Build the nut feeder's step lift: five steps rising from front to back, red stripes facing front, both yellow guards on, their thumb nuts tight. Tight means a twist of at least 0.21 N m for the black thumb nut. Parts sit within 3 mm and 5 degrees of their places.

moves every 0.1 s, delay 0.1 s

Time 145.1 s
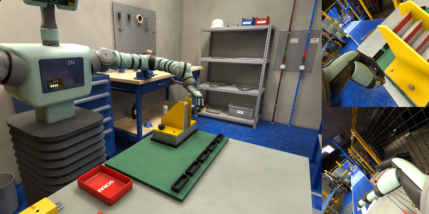C518 R430471367600507501501501400081t513490603i518589604m503590605e326486354 L538574468489599487425500566021t513479604i518447606m503445605e489526554

L466501500500482501500
L481504499500489501500
L493505500
hold
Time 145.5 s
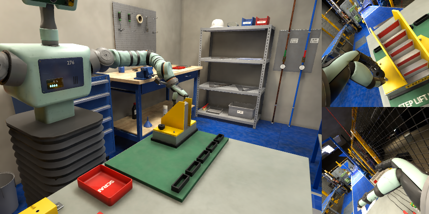C518 R430471366600507501501502400081t513490603i518589604m503590605e326486354 L524575469493598484409500541021t513479604i518447606m503445605e486521558

hold
hold
hold
hold
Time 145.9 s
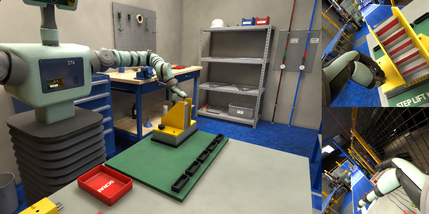C518 R430471366600507501501502400081t513490603i518589604m503590605e326486354 L524576469493598484409500541021t513479604i518447606m503445605e486522558

L499501500
L499503499
L499503499
L499502500
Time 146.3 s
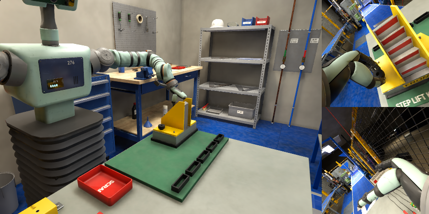C518 R430471366600507501501502400081t513490603i518589604m503590605e326486354 L524577469492598484409500541021t513479604i518447606m503445605e487523558

L499503500
L499504500
L499504501
L499504501
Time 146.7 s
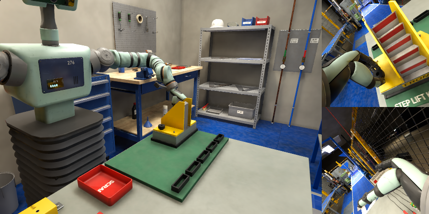C518 R430471366600507501501502400081t513490603i518589604m503590605e326486354 L524579469492598484409500541021t513479604i518447606m503445605e487524557

L499502500
hold
Li499511497m501504498
hold
Lt502488497i499510497
Lt501494499i499505499m500502500
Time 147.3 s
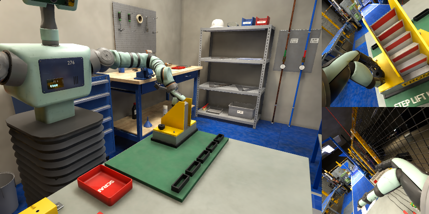C518 R430471367600507501501502400081t513490603i518589604m503590605e326486354 L524580469492598484409500541021t513479604i518446606m504445605e487525557

Lt500501500i500500499m499500500
L498497500i500499500m499499500
Lt500502500i500498500m500498500
L491498496t500502500i500498500m500498500
L481499489500500499500t500504500i500497500m500496500
L491500486t500502500i500493499m500497499
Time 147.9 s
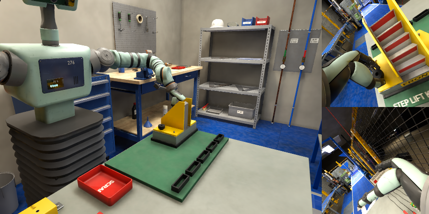C518 R430471367600507501501502400081t513490603i518589604m503590605e326486354 L523580468493598484409500541027t512481604i518443606m503441606e487525557

L513500487i500495500m501501499
L520498498m501500499
L514498513m501500500
L510499523i500501500m500501500
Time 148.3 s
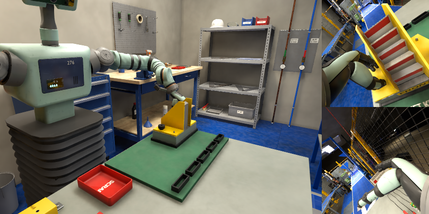C518 R430471366600507501501502400081t513490603i518589604m503590605e326486354 L525580464493598484409500541033t512484604i518438606m503438605e489529553

L509499527
L498499525t493493499
L481500518t495491499
L478499503t499497500
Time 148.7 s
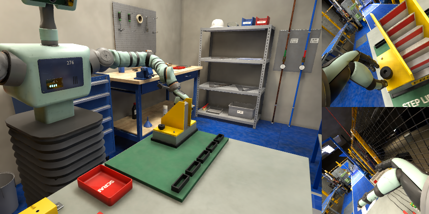C518 R430471366600507502501502400081t513490603i518589604m503590605e326486354 L527580474493598484409500541034t513485605i518438606m503438605e485523560

L484498486
L487498476t501501500
L487498473i501508499
L497498476i501510499
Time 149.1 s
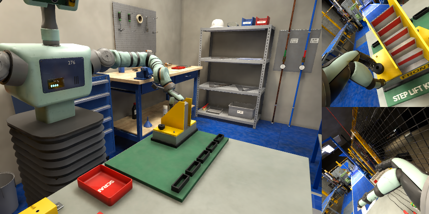C518 R431471367600508501501501400081t513490603i518589604m503590605e326486354 L521580471494599484409501540037t512482604i517431606m502435606e485524559

L515498482i500504499m502508499
L520498497i500501500
L514499514i500499500m500501500
L511499524m500499500
